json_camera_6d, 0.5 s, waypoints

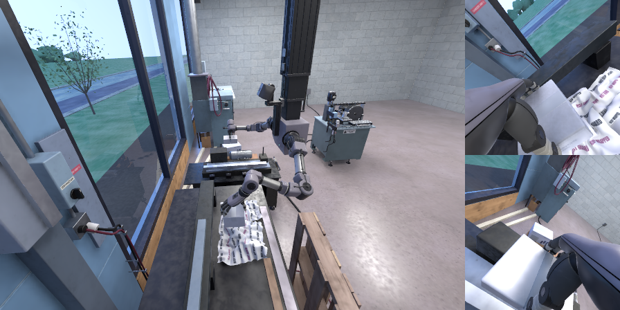R -29 -208 2272, 4 91 42, -5 -42 91, 96, tips 15 -13 122, 26 105 124, 5 104 126, -16 104 123, -39 99 105. L 20 318 1125, 13 87 48, 99 -10 -7, 96, tips 15 5 124, 28 -124 113, 5 -124 116, -18 -124 111, -41 -108 99. Base. Camera 1922, -4 -87 -48
{"right": {"position": [-0.029, -0.208, 2.272], "rotation": [-0.998, 0.060, -0.022, -0.045, -0.420, 0.906], "gripper": 0.096, "thumb": [0.015, -0.013, 0.122], "index": [0.026, 0.105, 0.124], "middle": [0.005, 0.104, 0.126], "ring": [-0.016, 0.104, 0.123], "little": [-0.039, 0.099, 0.105]}, "left": {"position": [0.020, 0.318, 1.125], "rotation": [0.012, -0.484, 0.875, 0.992, -0.104, -0.071], "gripper": 0.096, "thumb": [0.015, 0.005, 0.124], "index": [0.028, -0.124, 0.113], "middle": [0.005, -0.124, 0.116], "ring": [-0.018, -0.124, 0.111], "little": [-0.041, -0.108, 0.099]}, "base": [0.000, 0.000, 0.000]}

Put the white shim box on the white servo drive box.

{"right": {"position": [-0.030, -0.209, 2.271], "rotation": [-0.998, 0.059, -0.022, -0.045, -0.419, 0.907], "gripper": 0.088, "thumb": [0.015, 0.023, 0.124], "index": [0.028, 0.079, 0.128], "middle": [0.004, 0.087, 0.127], "ring": [-0.019, 0.094, 0.125], "little": [-0.039, 0.098, 0.106]}, "left": {"position": [0.019, 0.315, 1.123], "rotation": [0.012, -0.483, 0.875, 0.992, -0.101, -0.069], "gripper": 0.096, "thumb": [0.016, -0.038, 0.122], "index": [0.032, -0.106, 0.120], "middle": [0.005, -0.112, 0.119], "ring": [-0.022, -0.114, 0.115], "little": [-0.041, -0.109, 0.099]}, "base": [-0.013, -0.144, -0.015]}
